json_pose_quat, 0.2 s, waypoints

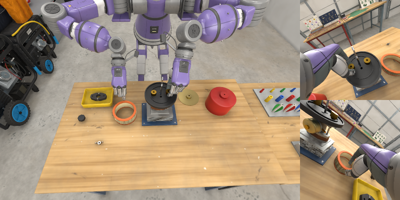R 509 -163 79, 17 0 -99, 99 0 17, 12, tips 15 28 125, 15 66 125, 7 44 74, -10 41 66. L 573 35 181, 0 -22 -98, -100 -1 0, 8, tips 16 -30 124, 16 -61 125, 7 -45 63, -10 -43 56. Base. Camera 939 -57 631, -59 2 -81, 3 100 1
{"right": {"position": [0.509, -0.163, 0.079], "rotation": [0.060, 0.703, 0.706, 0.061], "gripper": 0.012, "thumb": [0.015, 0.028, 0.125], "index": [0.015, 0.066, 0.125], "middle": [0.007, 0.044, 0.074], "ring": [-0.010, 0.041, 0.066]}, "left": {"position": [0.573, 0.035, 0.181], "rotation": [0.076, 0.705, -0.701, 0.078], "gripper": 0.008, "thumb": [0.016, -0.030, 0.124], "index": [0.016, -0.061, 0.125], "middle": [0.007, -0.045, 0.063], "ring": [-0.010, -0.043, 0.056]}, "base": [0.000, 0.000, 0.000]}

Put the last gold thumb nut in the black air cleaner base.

{"right": {"index": [0.015, 0.066, 0.126]}, "left": {"position": [0.573, 0.035, 0.179], "rotation": [0.075, 0.706, -0.700, 0.078], "gripper": 0.000, "thumb": [0.017, -0.041, 0.121], "index": [0.017, -0.051, 0.122]}}
